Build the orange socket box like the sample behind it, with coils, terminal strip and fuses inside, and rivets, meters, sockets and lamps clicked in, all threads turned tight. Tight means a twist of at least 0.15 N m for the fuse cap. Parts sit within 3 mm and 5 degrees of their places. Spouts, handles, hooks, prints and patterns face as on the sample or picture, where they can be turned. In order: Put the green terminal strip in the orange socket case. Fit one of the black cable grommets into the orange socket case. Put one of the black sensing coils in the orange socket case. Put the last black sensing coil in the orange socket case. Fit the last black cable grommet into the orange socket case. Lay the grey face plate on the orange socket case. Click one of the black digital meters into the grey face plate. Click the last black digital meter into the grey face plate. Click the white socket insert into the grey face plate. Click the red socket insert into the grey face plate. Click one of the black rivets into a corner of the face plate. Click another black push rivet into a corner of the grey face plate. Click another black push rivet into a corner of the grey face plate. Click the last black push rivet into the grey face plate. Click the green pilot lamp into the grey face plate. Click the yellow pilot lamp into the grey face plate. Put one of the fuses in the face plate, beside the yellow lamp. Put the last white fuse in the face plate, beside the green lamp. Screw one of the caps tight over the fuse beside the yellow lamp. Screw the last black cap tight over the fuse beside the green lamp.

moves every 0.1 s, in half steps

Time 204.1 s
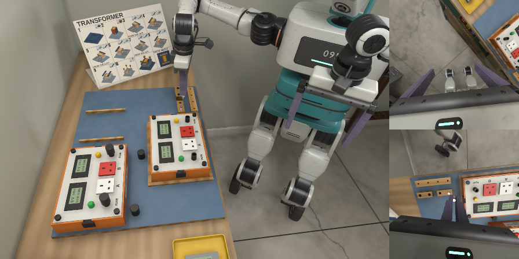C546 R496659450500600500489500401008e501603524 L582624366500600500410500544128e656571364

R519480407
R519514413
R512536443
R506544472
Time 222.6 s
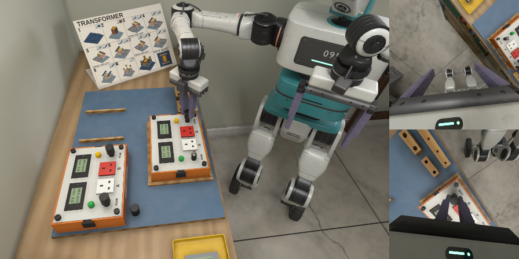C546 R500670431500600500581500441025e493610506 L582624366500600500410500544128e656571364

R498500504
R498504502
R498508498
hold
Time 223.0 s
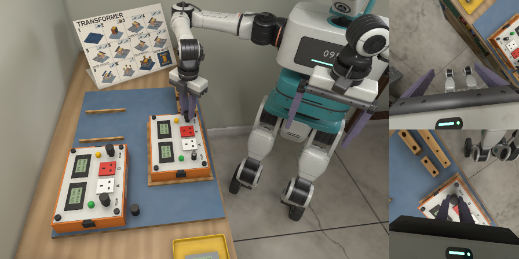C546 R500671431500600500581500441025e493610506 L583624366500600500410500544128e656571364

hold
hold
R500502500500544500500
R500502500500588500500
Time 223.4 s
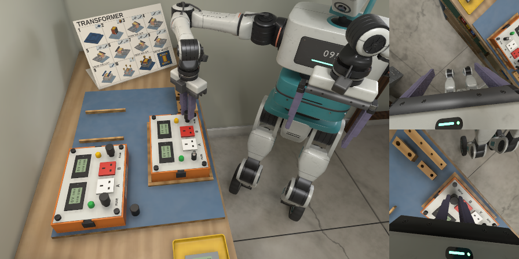C546 R500671431500600500565500424025e493610506 L583624367500600500410500544128e656571364

R500502498502602500500
R500502498500604500500
R500502500500606500500
R500500500502606500500e500494500 Le500500500
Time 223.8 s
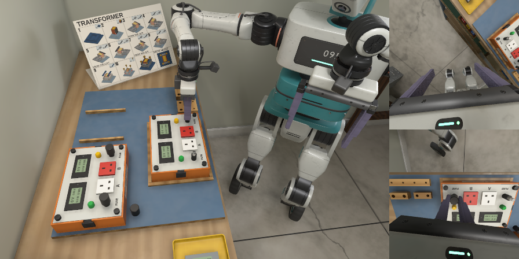C546 R500671431500600500490500401025e493610506 L583624366500600500410500544128e656571364

R500500500500604500500
R500500500500604500500
R500500500500604500500
R500500500500604500500
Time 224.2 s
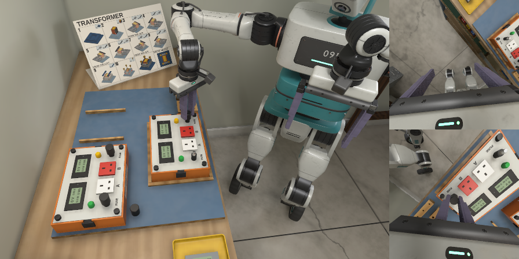C546 R500671431500600500421500438025e493610506 L582624366500600500410500544128e656571364

R500500500500604500500
R498500498500604500500
R498500498500604500500
R498500498500606500500
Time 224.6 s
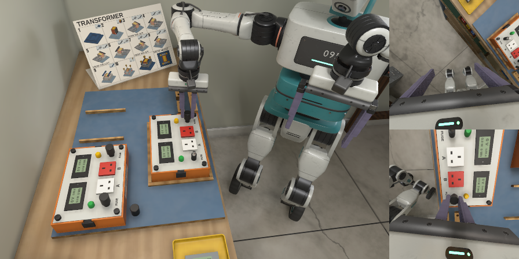C546 R500671431500600500401500514025e493610506 L583624367500600500410500544128e656571364

R498500500500606500500
R498500500500604500500
R498500500500604500500
R498500500500606500500
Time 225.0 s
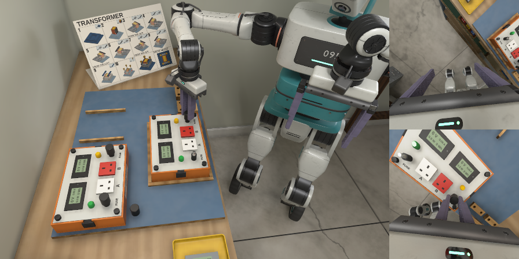C546 R500671431500600500441500581025e493610506 L583624366500600500410500544128e656571364

R498500500500606500500
R498500500500604500500
R498498500500604500500
R498498500500604500500e498494500
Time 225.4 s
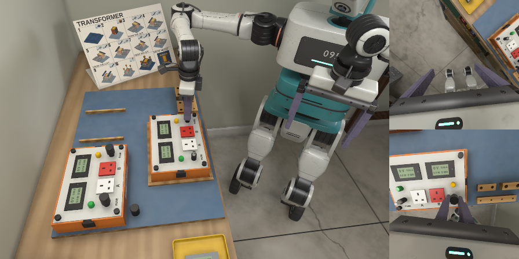C546 R500671431500600500518500598025e493610506 L582624366500600500410500544128e656571364

R498498500500606500500
R498498500500606500500
R498498500500604500500
R498498500500598500510
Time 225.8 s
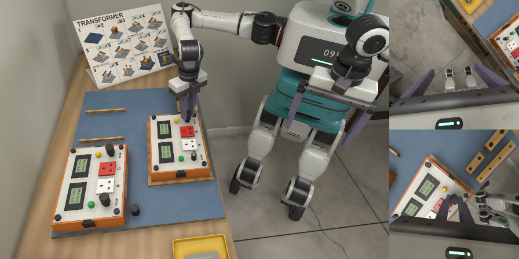C546 R500671431500600500583500556025e493610506 L582624366500600500410500544128e656571364

R498498500500560500509
R498498500500520500500
hold
hold
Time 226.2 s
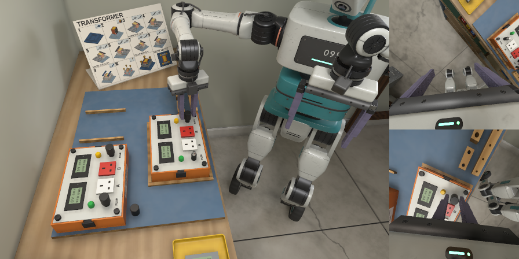C546 R500671431500600500592500540034e493610506 L582624366500600500410500544128e656571364

hold
R500500500500492500500
R500500500500454500500
R500500500500414500500
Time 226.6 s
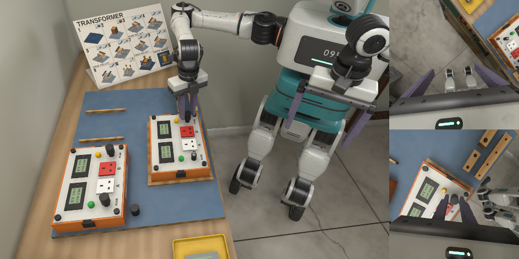C546 R500671431500600500579500561034e493610506 L582624366500600500410500544128e656571364

R502500500500398500500
R502502502500396500500
R500502500500394500500
R498500500500394500500
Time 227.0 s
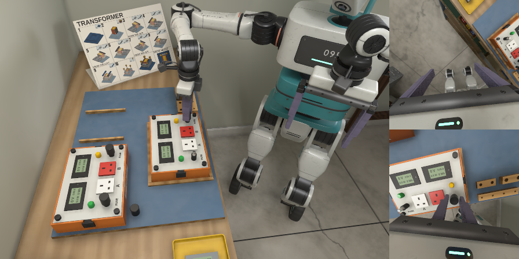C546 R500671431500600500510500599034e493610506 L582624366500600500410500544128e656571364

R500500500500394500500
R500500500500394500500
R500500500500394500500
R500500500500396500500
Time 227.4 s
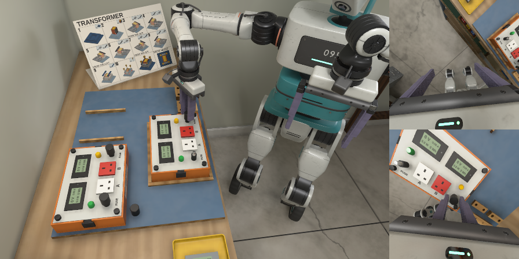C546 R500671431500600500435500576034e492611505 L582624366500600500410500544128e656571364

R500500500500396500500e500492502 Le500500502
R500500500500394500500
R500498500498394500500
R502500502500394498500
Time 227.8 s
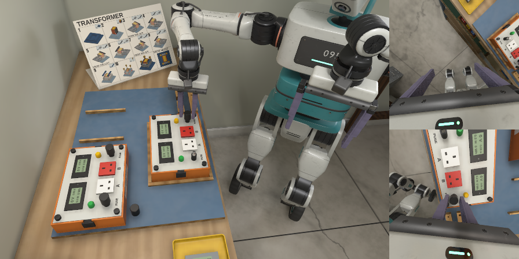C546 R500671431500600500400500505034e493610506 L582624366500600500410500544128e656571364

R500500500500394498500
R500500498500394500500
R500500500500394500500
R500500500500402500500
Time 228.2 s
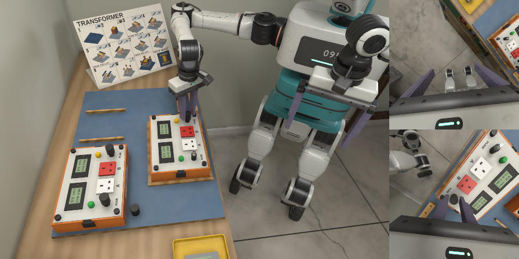C546 R500671431500600500428500431034e493610505 L582624366500600500410500544128e656571364

R500500500500440500500
R500500500500480500500
hold
R500500500500502500479
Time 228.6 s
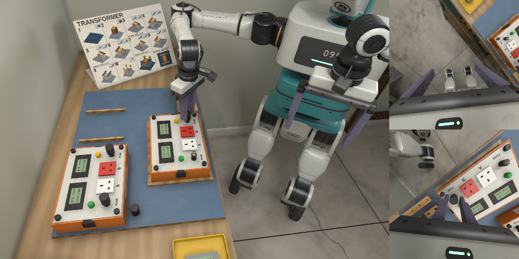C546 R500671431500600500441500419034e493610505 L582624366500600500410500544128e656571364

hold
R500500500500500500500
hold
R498500500500508500500
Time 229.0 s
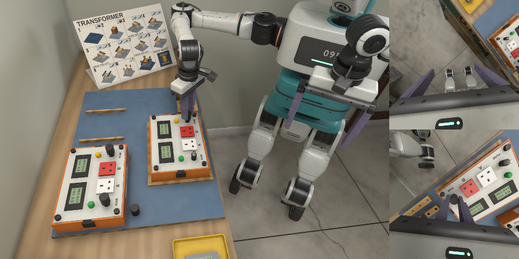C546 R500671431500600500440500420025e493610505 L582624366500600500410500544128e656571364

R498500500500546500500
R498500500500584500500
R498500500500602500500
R498500500500606500500
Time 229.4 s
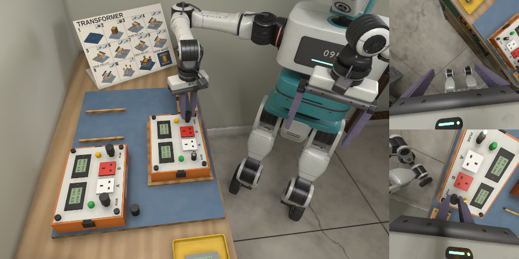C546 R500671431500600500404500471025e493610506 L583624366500600500410500544128e656571364

R498500500500606500500
R498500500500606500500
R498500500500606500500
R498500500500608500500
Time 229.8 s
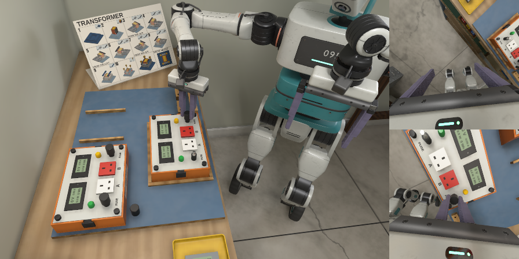C546 R500671431500600500413500549025e493610506 L583624366500600500410500544128e656571364

R498500500500608500500
R498500500502606500500e500494498 Le500502500
R498498500502606500500
R498498500502606500500
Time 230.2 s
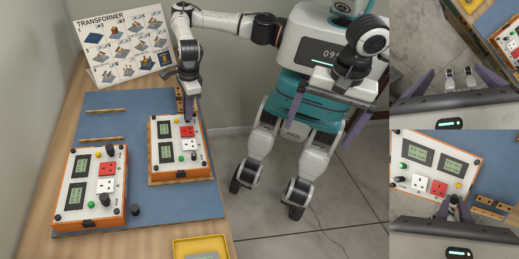C546 R500671431500600500477500597025e493610506 L583624366500600500410500544128e656571364

R498498500502606500500
R498498500502606500500
R498498500502606500500
R498498500502606500500
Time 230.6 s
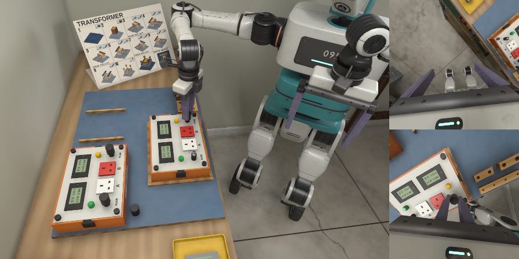C546 R500671431500600500555500584025e493610506 L582624366500600500410500544128e656571364

R498498500502606500500
R498498500502598500500
R498498500502560500500
R498498500502520500500
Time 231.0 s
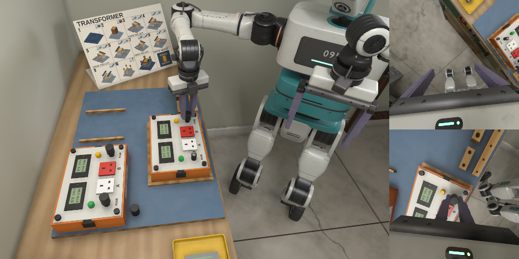C546 R500671431500600500591500541025e493610506 L582624366500600500410500544128e656571364

hold
hold
R498498500500500500510
R498498500500500500509
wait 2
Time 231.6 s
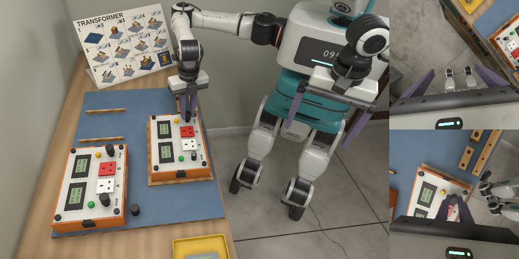C546 R500671431500600500592501540032e493610506 L582624366500600500410500544128e656571364

hold
hold
R502500500500476500500
R502500500500436500500
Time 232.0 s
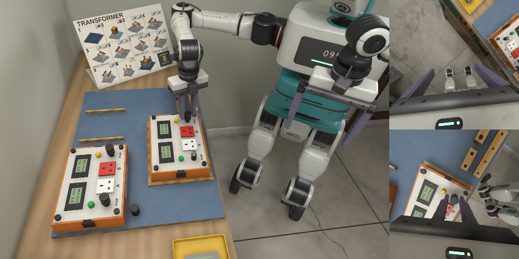C546 R500671431500600500585501553034e493610506 L582624366500600500410500544128e656571364

R500500500500410500500
R500500500502402500500
R500500500500400500500
R500500500500402500500
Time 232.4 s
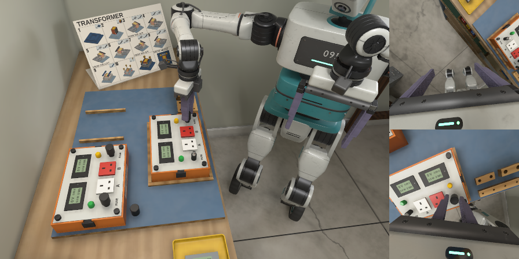C546 R500671431500600500526500597034e493610506 L582624366500600500410500544128e656571364

R500500502500402500500
R500500500500400500500
R500500500500402500500e500492502 Le500500500
R500500500500402500500
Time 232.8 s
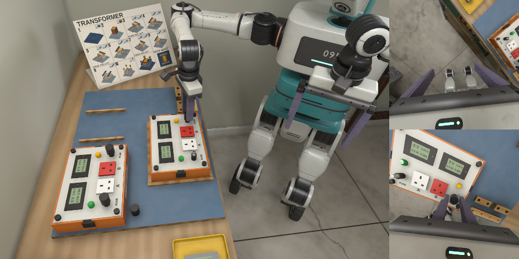C546 R500671431500600500453500588034e492610505 L582624366500600500410500544128e656571364

R500500500500402500500
R500502500500402500500
R500500500500400498500
R500500500500400498500
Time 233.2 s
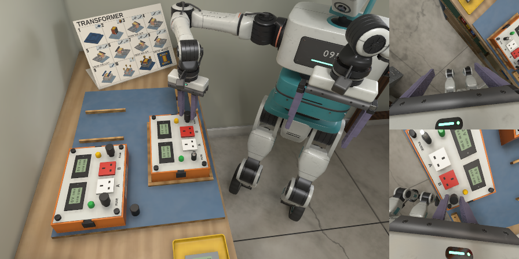C546 R500671431500600500405500531034e493610505 L582624366500600500410500544128e656571364

R500500500500402500500
R500500500498402500500
R500500500498402500500
R500500500500402500500
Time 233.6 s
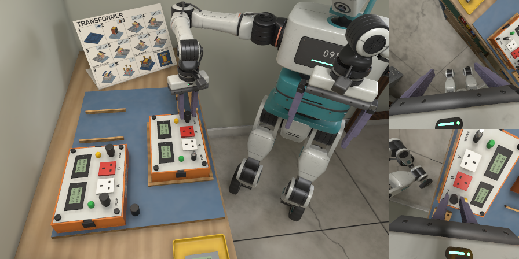C546 R500671431500600500410500457034e493610506 L582624366500600500410500544128e656571364

R500500500500402500500
R500500500500402500500
R500500500500400500500
R500500500500400500500
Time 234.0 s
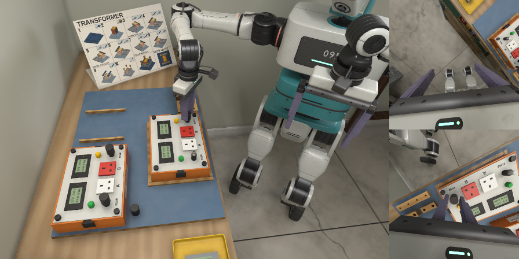C546 R500671431500600500465500406034e493610506 L582624366500600500410500544128e656571364

R500500500500424500500
R500500500500466500500
R500500500500492500500
hold
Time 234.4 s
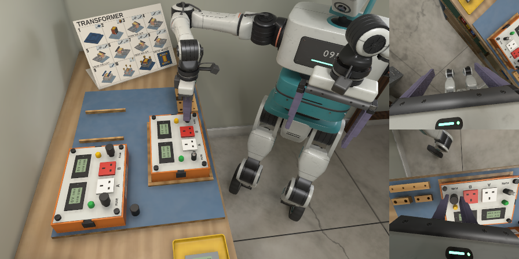C546 R500671431500600500490500401034e493610506 L582624366500600500410500544128e656571364

R500500500500500500479
hold
hold
hold
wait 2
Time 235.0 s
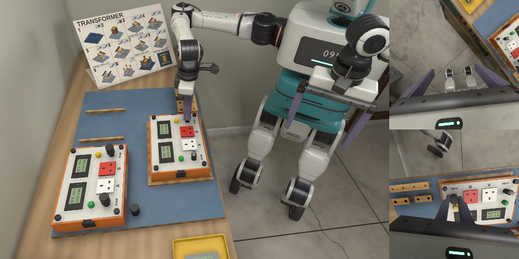C546 R500671431500600500490500401025e493610506 L582624366500600500410500544128e656571364

R500500500500526500500
R500500500500568500500
R500500500500596500500
R500500500500604500500
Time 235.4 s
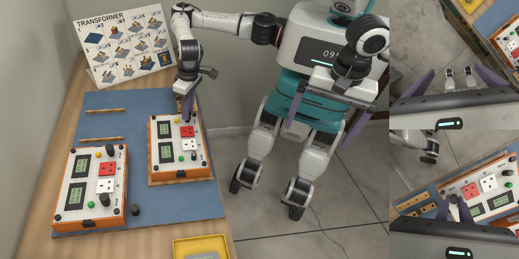C546 R500671431500600500448500415025e493610506 L582624366500600500410500544128e656571364

R500500500500606500500
R500498500500606500500e498494498
R500498500500606500500
R500498498500606500500
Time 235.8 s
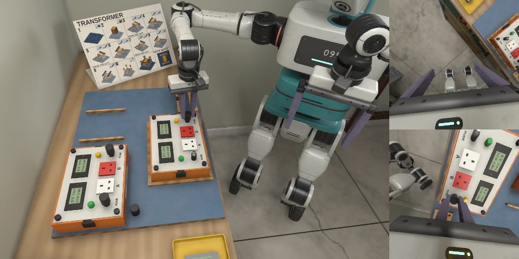C546 R500671431500600500402500480025e493610506 L582624366500600500410500544128e656571364

R498498498500606500500
R498498498500606500500
R498498500500606500500
R498498500500606500500
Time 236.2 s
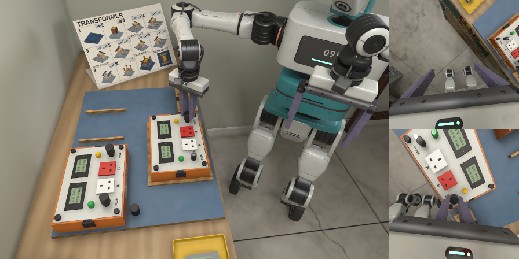C546 R500671431500600500418500557025e493610506 L583624366500600500410500544128e656571364

R498498500500606500500
R498498500500606500500
R498498500500606500500
R498498500500606500500
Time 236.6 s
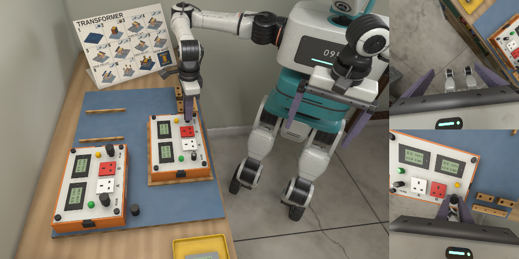C546 R500671431500600500485500599025e493610506 L582624366500600500410500544128e656571364

R498498500500606500500
R498498500500606500500
R498498500500606500500
R498498500500606500500e500492500 Le500500502
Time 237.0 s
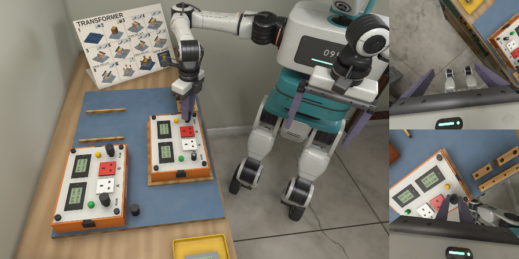C546 R500671431500600500562500579025e493611506 L582624366500600500410500544128e656571364

R498498500500582500500
R498496500500542500500
hold
hold
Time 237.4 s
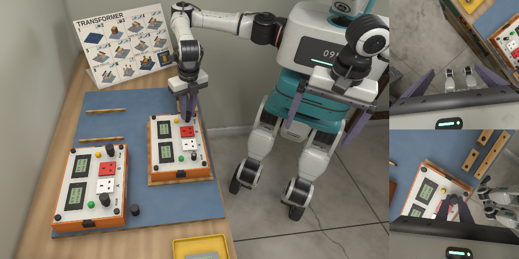C546 R500671431500600500586500551025e493610506 L582624366500600500410500544128e656571364

R498498500500502500511
hold
hold
hold
hold
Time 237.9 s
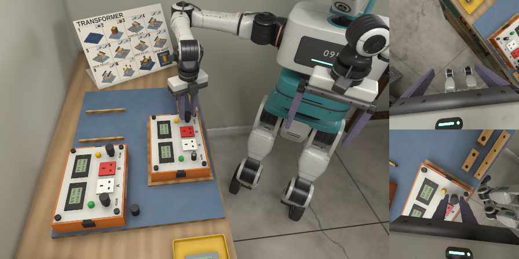C546 R500671431500600500586500550036e493609506 L582624366500600500410500544128e656571364

R502500500
R502500500
hold
hold
R500472500
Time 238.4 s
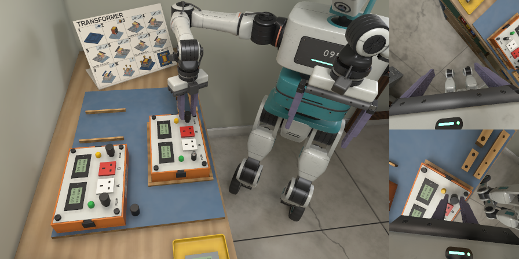C546 R500670431500600500587500550036e493609506 L582624366500600500410500544128e656571364

R500442500
R500432500
R502438500
R502462500
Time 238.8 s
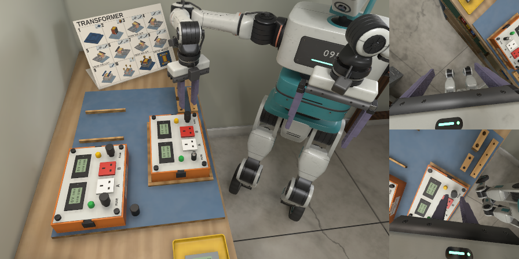C546 R500656431500600500587501550036e492608504 L582624366500600500410500544128e656571364

R500488500
hold
hold
B501500500
B509500500
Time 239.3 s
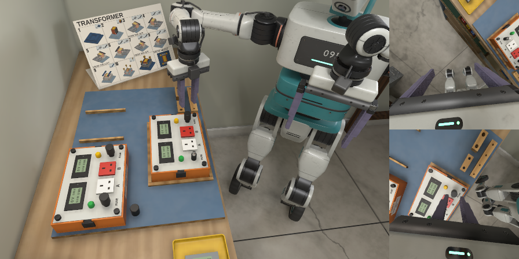C546 R500656431500600500587500550036e492608503 L582624366500600500410500544128e656571364

B524500499
B539500498
B548500498
B548500498
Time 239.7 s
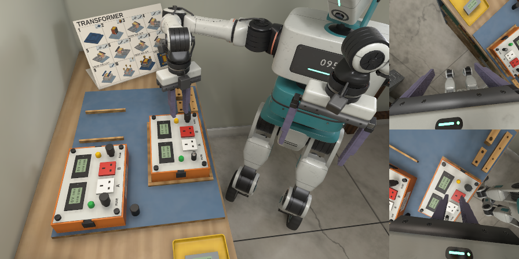C546 R492656415500600500587500550036e485608490 L574624350500600500411500545128e649571350

B541500498
B527500499
B511500500
hold
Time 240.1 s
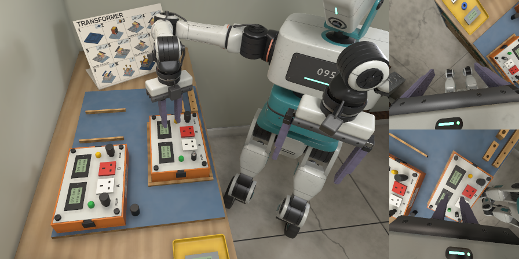C546 R487656407500600500587500549036e479608479 L569624341500600500411500545128e643571338

hold
hold
hold
hold
hold
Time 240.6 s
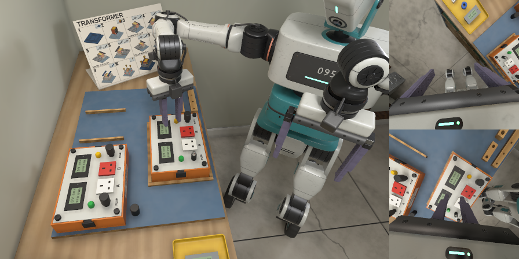C546 R488656407500600500587500549036e480608479 L569624342500600500411500545128e643571339

R492506477500490500512
R481512454500478500500
R476518440500470500500
R473520432500468500500
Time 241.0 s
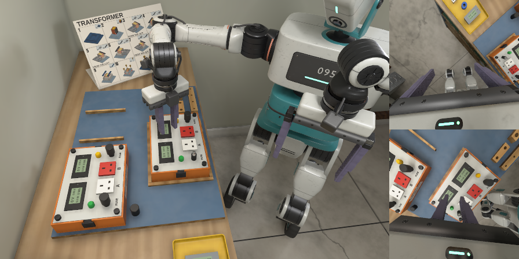C546 R484658399500600500579500561042e478609471 L569624342500600500411500545128e643571339

R471520428500466500500
R471520426500464502500
R471522426498464502500
R471520428498466502500
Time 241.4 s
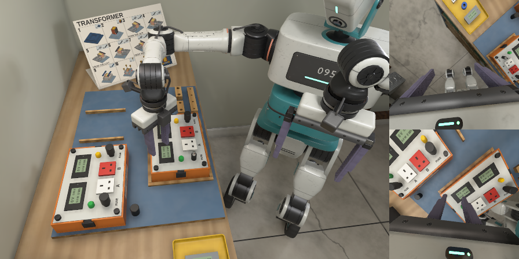C546 R478663382500600501560499580048e477612455 L569624342500600500411500545128e643571339

R471520428498466502500
R471520426498464502500
R471520426498464502500
R469520426498466502500
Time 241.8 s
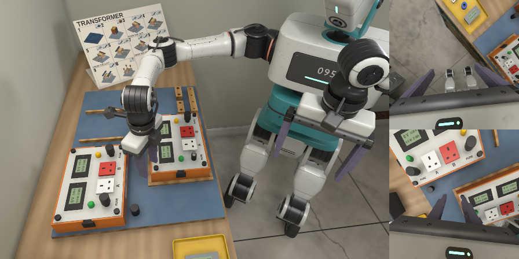C546 R472667366500600501536499593048e479613439 L569624342500600500411500545128e643571339

R469518426498466502500
R471520428498466502500
R471528430498466502500
R475536438498470502500
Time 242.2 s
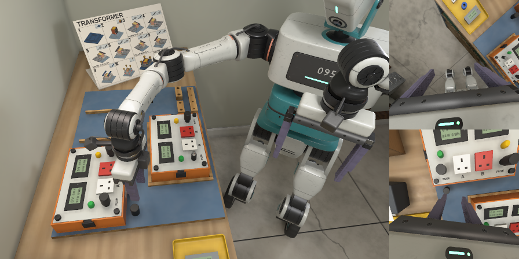C546 R466673350501600501510499599048e487613421 L569624342500600500411500545128e643571339

R483540461498482502500
R489540481500492502500
R494526494
R498508496498498502500
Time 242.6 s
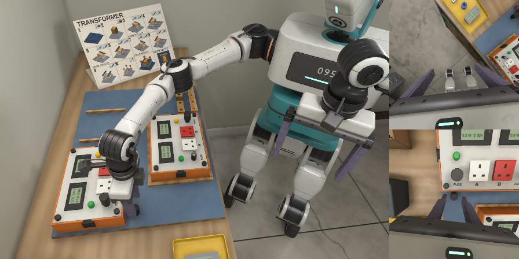C546 R463680344501600501501499600048e492615413 L569624342500600500411500545128e643571339

hold
hold
R500520500
R500538502
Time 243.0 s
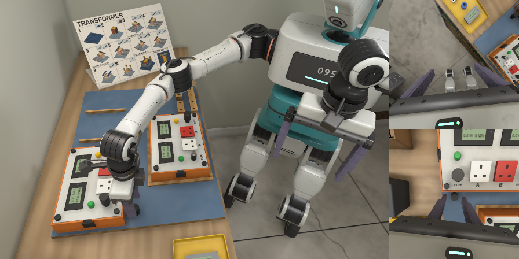C546 R463682344500600500500500600048e491616414 L569624342500600500411500545128e643571339

R500538502
R500526500
R502514500
R500504500
